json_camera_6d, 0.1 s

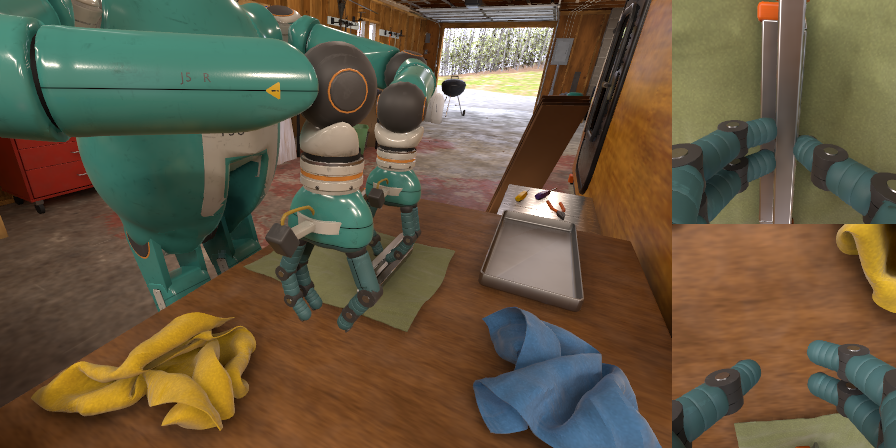R -10 97 406, -4 91 41, -85 -24 46, 30, tips 0 -24 145, 12 23 147, -12 23 146. L 86 45 619, -4 91 40, -86 -23 45, 9, tips 0 14 145, 12 -12 146, -12 -12 146. Base. Camera 1138, 3 -91 -41
{"right": {"position": [-0.010, 0.097, 0.406], "rotation": [-0.517, 0.334, -0.788, -0.855, -0.242, 0.458], "gripper": 0.030, "thumb": [0.000, -0.024, 0.145], "index": [0.012, 0.023, 0.147], "middle": [-0.012, 0.023, 0.146]}, "left": {"position": [0.086, 0.045, 0.619], "rotation": [-0.510, 0.329, -0.795, -0.860, -0.234, 0.454], "gripper": 0.009, "thumb": [0.000, 0.014, 0.145], "index": [0.012, -0.012, 0.146], "middle": [-0.012, -0.012, 0.146]}, "base": [0.000, 0.000, 0.000]}

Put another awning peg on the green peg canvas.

{"right": {"position": [-0.010, 0.097, 0.406], "rotation": [-0.517, 0.334, -0.788, -0.855, -0.243, 0.458], "gripper": 0.030, "thumb": [0.000, -0.023, 0.145], "index": [0.012, 0.022, 0.146], "middle": [-0.012, 0.022, 0.146]}, "left": {"position": [0.086, 0.046, 0.620], "rotation": [-0.513, 0.328, -0.793, -0.858, -0.236, 0.457], "gripper": 0.000, "thumb": [0.000, 0.001, 0.139], "index": [0.012, -0.002, 0.142], "middle": [-0.012, -0.002, 0.142]}, "base": [0.000, 0.000, 0.000]}
